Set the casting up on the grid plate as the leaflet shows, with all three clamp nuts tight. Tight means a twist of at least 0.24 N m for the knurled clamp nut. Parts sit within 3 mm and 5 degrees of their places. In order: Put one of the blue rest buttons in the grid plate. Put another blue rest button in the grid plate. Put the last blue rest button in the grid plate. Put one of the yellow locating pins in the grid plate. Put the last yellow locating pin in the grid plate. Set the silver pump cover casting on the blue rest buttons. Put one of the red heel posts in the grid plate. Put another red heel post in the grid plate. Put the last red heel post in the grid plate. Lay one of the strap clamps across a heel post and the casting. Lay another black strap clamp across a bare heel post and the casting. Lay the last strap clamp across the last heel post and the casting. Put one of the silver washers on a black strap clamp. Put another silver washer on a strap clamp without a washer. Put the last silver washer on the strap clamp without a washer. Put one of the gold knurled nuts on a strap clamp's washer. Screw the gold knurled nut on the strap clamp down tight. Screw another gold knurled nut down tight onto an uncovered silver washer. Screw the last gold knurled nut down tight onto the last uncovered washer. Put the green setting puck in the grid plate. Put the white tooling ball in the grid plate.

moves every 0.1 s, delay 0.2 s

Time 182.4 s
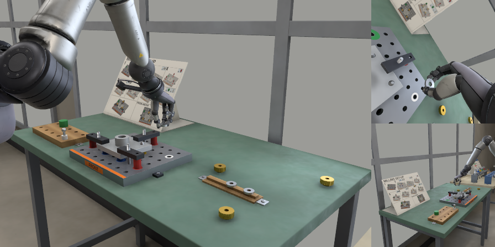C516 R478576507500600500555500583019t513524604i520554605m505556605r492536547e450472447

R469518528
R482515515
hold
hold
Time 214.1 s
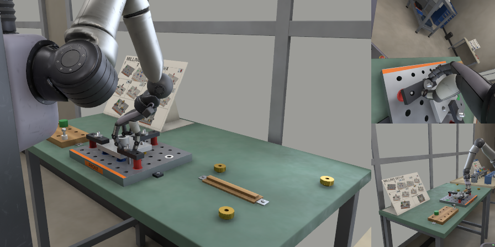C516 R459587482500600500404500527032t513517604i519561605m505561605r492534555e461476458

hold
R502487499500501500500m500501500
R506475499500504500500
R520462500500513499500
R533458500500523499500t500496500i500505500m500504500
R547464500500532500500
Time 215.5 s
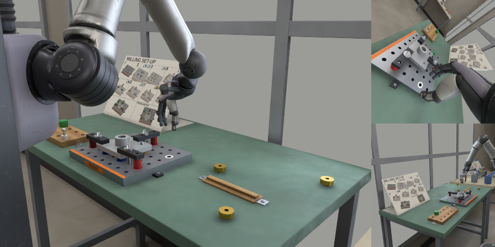C516 R493571483500600500453500588041t512513604i520566605m505566605r492534555e469468446

R560512501500541499500
R556526501500539499500
R550539501500535499500
R538552500500526500500
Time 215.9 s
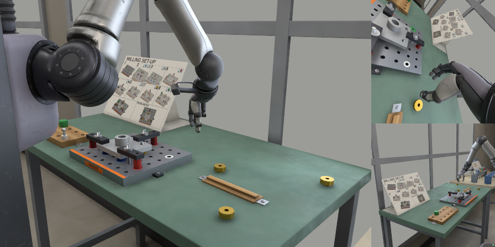C516 R512573483500600500495500600041t512513604i520566605m505566605r492534555e476471448

R525559500500518499500
R513555500500510499500
R505545500
R501528500
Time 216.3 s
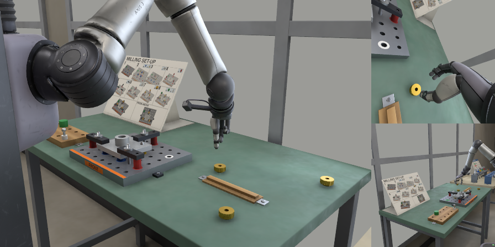C516 R525589483499600500524500597041t512513604i520566605m505566605r492534555e486483454

hold
hold
hold
hold
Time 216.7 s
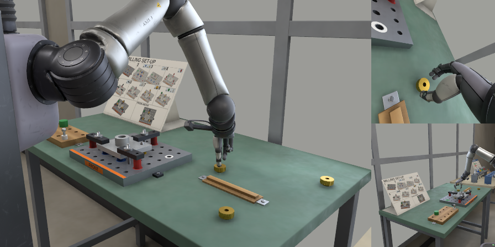C516 R526598483500600500526500596041t512513604i520566605m505566605r492534555e489489457

R498505500
R498510500t500502500i500498500m500498500
R498513500t500505500
R498513500t500501500
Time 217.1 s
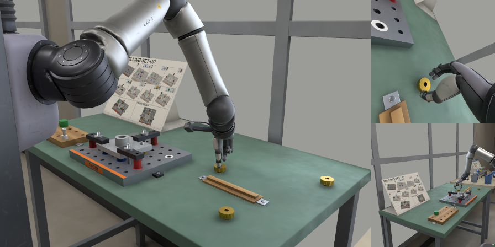C516 R525600483500600500526500596040t512513604i520566605m505566605r492534555e489490458

Rt500504500i500499500m500499500
Rt500499500
hold
Rt500503500i500497500m500496500
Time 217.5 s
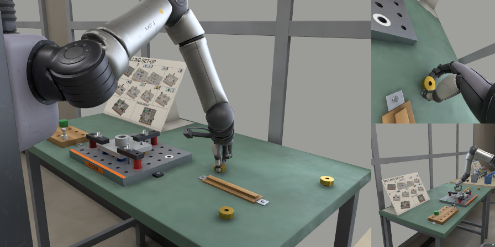C516 R525603483500600500526500597035t513516604i519564605m505564605r492534555e490492459

Rt500504500i500496500
Rm500496500
Rt500499500i500496500m500496500
Rm500501500
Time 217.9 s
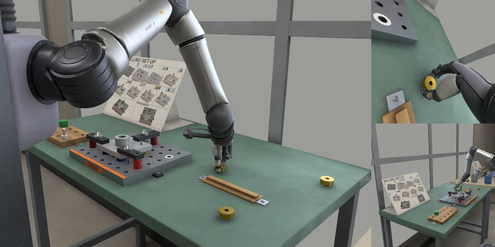C516 R525603483500600500526500597030t513517605i519560605m505560605r492534555e490493459

Ri500496500m500501500
hold
Rt500503500i500501500m500498500
Rt501508499i500499500m500496499r500500499
Rt500507499r500500497
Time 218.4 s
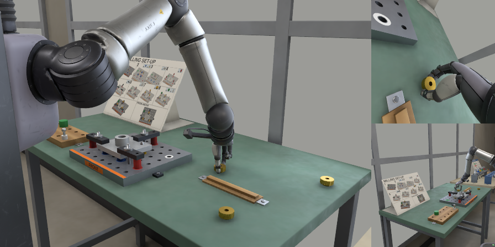C516 R525603483500600500526500597030t513517605i520559605m505560605r492534555e490492459

hold
Rt500506499i500497499m500497499
Rt500507498m500496499r500500498
Rt501508498r500500498
Rt501509498i499496499m500495499r500500498
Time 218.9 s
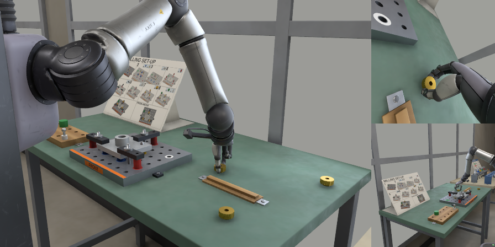C516 R525603483500600500526500597028t513519604i520558605m505559605r492534552e490493459

Rr500500498
Rm500494499r500500498
R499497500t501509498i500495499r500500498
R499487500t501510498r500501498
R498473500
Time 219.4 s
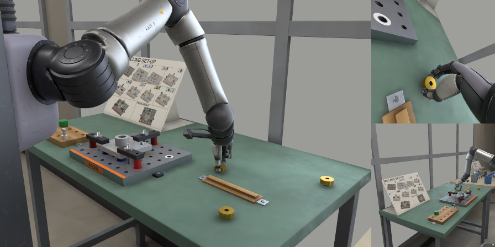C516 R525603483500600500526500597027t513519604i520558605m506559605r492534549e490492459

R493455503500499500500m499494498
R487443506500497500500i499495499r500501499e475455479
R477439512500494500500t501512498e467454478
R468442517500492500500
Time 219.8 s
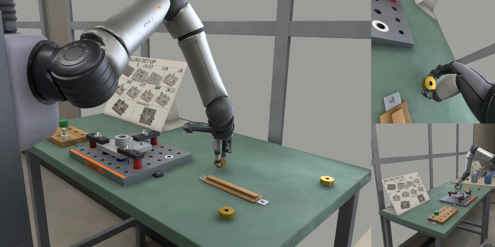C516 R525595484500600500526500597026t513519604i520558605m505559605r492535547e486484455

R457453523500489500500i499494499m500493498
R449464529500487500500
R442477533500486500500
R439487535500485500500
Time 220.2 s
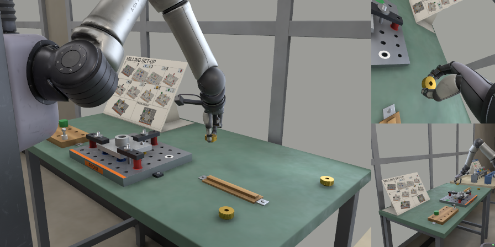C516 R513577491500600500515500599026t513519604i520557605m505558605r492536547e474472450

R437494535500484500500
R436497536500484500500
R436499536500484500500
R436501536500484500500
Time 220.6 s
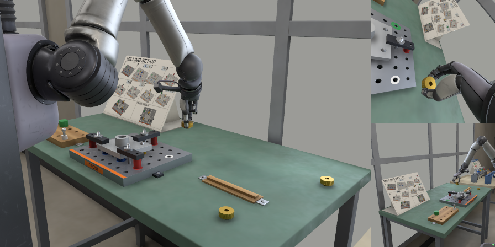C516 R496574501501600500501500600026t513519604i520557605m505558605r492536547e463470451

R437505535500484501500e482508511
R441509533500485501500e492509512
R453514526500488501500e497512513
R467517518500492500500e498513514
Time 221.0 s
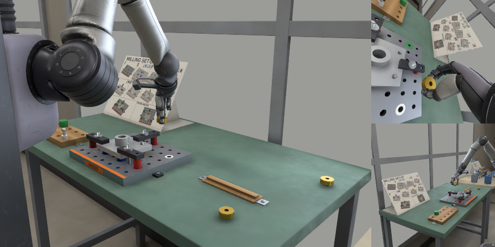C516 R477575512501600499484501599026t513519604i520557605m505558605r492536547e456472455

R482514509
Rt500513497
hold
hold
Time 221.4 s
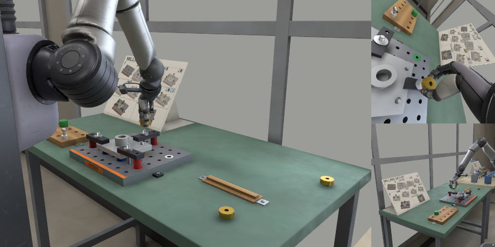C516 R467580518501600499475501597026t513519604i520557605m505558605r492536547e456475458

R499499500
hold
hold
R499501499
R498503499
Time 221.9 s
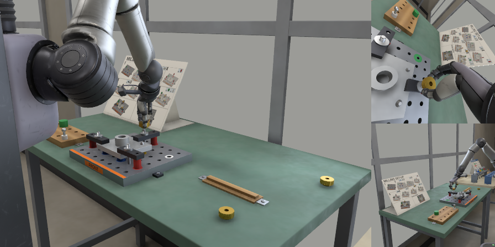C516 R467580518501600499475501597026t512519604i520557605m505558605r492536547e456475458

R498504499
R498505499
R499506500
R499507500
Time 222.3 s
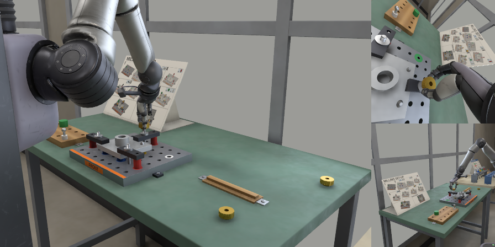C516 R466581518501600499475501597026t512519604i520557605m505558605r492536547e456476459

hold
hold
R499500499
hold
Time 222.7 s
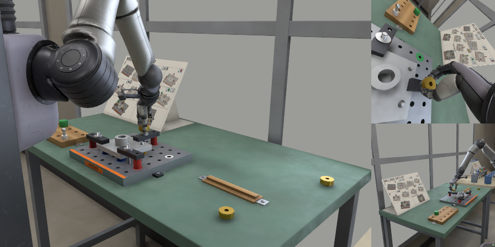C516 R466583518501600499475501597026t512519604i520557605m505558605r492536547e455478460

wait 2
Rt501508498i500497499m500496498
Rt500501500i500499500m500499500
Rt500499500i500501500m500501500
R499500500t500498500i500503500m500502500
Rt500497500i500503500m500503500
hold
Ri500502500m500502500
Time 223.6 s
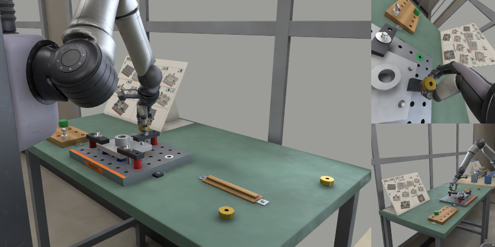C516 R466583518501600499475501597030t512517605i520559605m505560605r492536547e455478460

Rt501500500r500499504
R505499498t500501500
R518499494501500501500i500501500r500499504
R524500497r500499505
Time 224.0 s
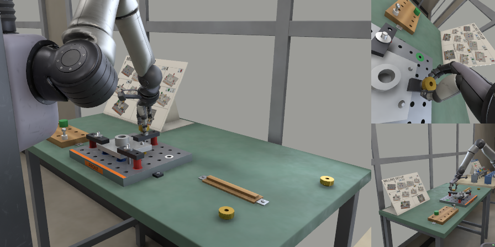C516 R467583518501600499475501597034t512516605i520562605m505562605r492535550e455478460

R518500510
R500500518
R471499512i499497500
R456499495r500500501e479494496
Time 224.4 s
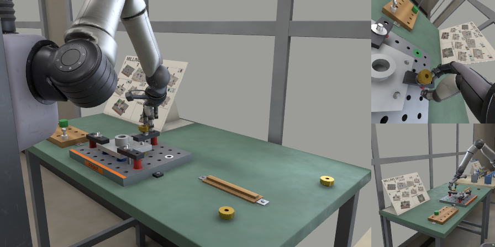C516 R472583520499600500475500597034t512516605i520563605m505562605r492534554e460479461

R465499475e485487489
R489499469t507505500e505487487
R524499481t505505500e532494490
R541500502t502502500e546503496
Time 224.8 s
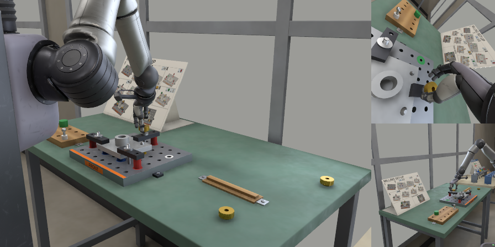C516 R462583516500600500475500597035t511515605i520562605m505562605r492534555e456476459

R535501524499500500500e541511504
R512502530i500498500m499491498e520512508
R476500519t499500500i499494499m500497499e488505508
R457499499i500498500
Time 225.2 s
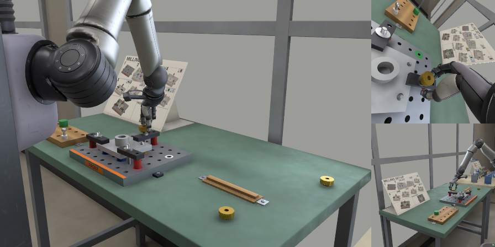C516 R471584520499600500474500597034t513517605i520564606m505563605r492534555e467478459

R465498475m500501500
R489498467t508506500i500501500
R525499479t507507500
R543500501t502502500e533504498
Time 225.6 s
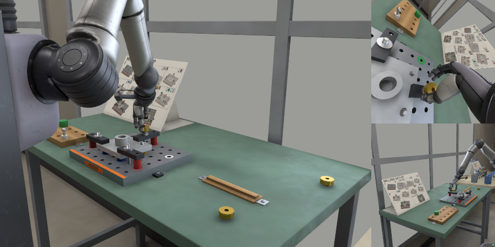C516 R462583516500600500474500597035t511515605i520562605m505562605r492534555e458476459

R536501524
R512502530m498491499
R476500519i498494500
R456499499m500499500
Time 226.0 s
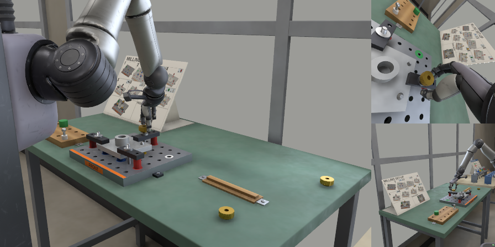C516 R472584520499600500474500597035t513517605i520564605m505563605r492534555e466478459

R465498475i500499500
R489498467
R525499479t505507500
R543500500t501502500i500501500e532504499
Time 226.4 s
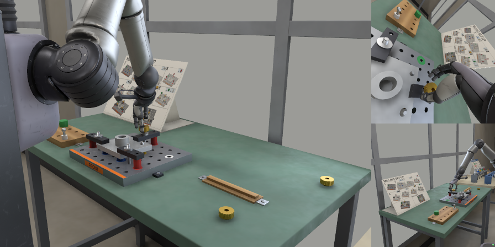C516 R462584516500600500474500597035t512515605i520562605m505562605r492534555e457476459

R535501523
R512502530m498491499
R476500519i499494500m500497500
R457499499
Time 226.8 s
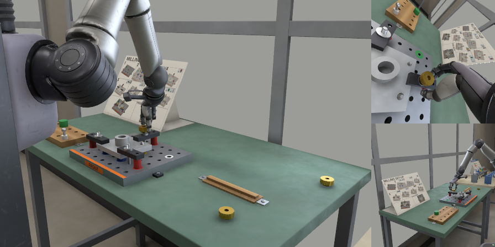C516 R471584519499600500474500597034t513517605i520564605m505563605r492534555e465478460

R465499475i500499500m500501500
R489499468
R525499480t505507500e510496494
R543499501t501502500e531504499
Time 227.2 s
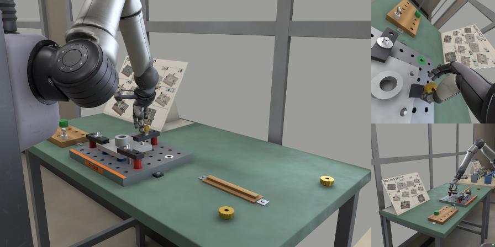C516 R462584516500600500474500597035t512515605i520562605m505563605r492534555e457477459

R535500523
R511501530t500499500m499491499
R476500519m500497499
R457499499m500499500
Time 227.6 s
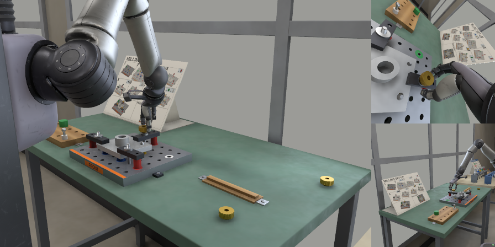C516 R471584519499600500474500597034t513517605i520564606m505563605r492534555e464478460

R465499475
R489499467t507506500e489488490
R525499479t505507500e526494491
R543500500t501502500
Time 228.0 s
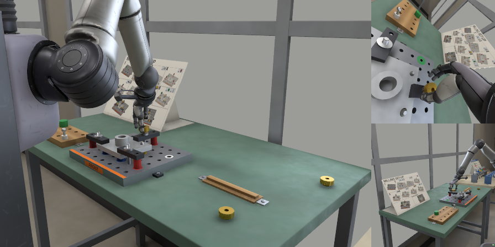C516 R462584516500600500474500597036t512514605i520562605m505562605r492534555e456477459

R536501523
R512502530m498491498
R476500519m500497499
R455498505
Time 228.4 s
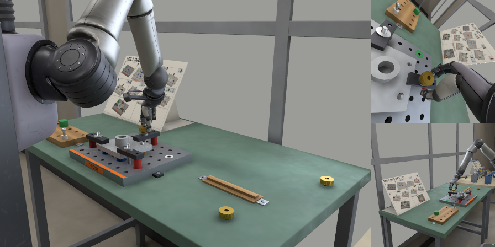C516 R471584519499600500474500597035t513516605i520564606m505563605r492534555e468478459

R460498496m500501500
R472498496t507506500
R488499500t507511500
Rt502505499
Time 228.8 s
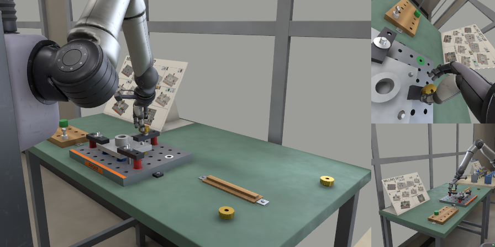C516 R461584520500600500475500597038t511512605i520562605m505562605r492534555e460478460

Rt500501500
hold
hold
R504499483
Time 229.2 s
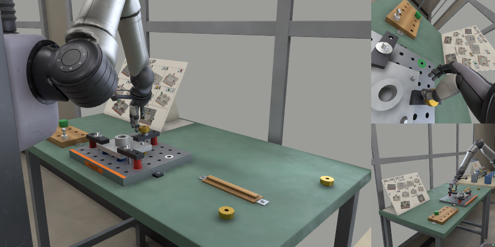C516 R460584521500600500475500597033t513517604i520562605m505563605r492534555e459478460

R511499471
R530499475
R544499493e533501496
R538500518m500499500e536510502
